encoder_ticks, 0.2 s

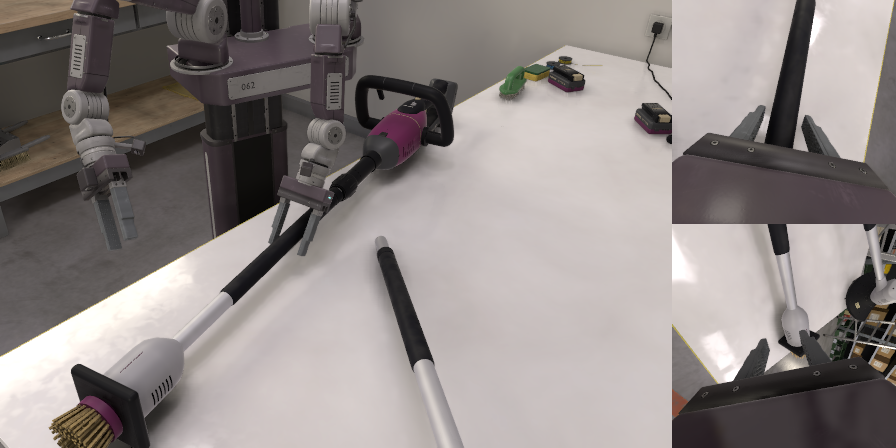R joints 56 54 103 104 35 -83, 458 -521 1036, 71 -6 -71, 67 37 64, 53. L joints -35 76 88 129 22 29, 436 -168 885, 23 -51 -83, -87 -50 7, 64. Torso joints 833. Camera 1490 -708 1704, -71 45 -54, 53 85 1
2686,2663,3219,3229,2442,1106,53,1651,2913,3053,3520,2300,2378,64,833

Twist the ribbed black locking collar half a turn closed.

2686,2663,3219,3228,2443,1106,53,1651,2918,3047,3523,2299,2376,64,833
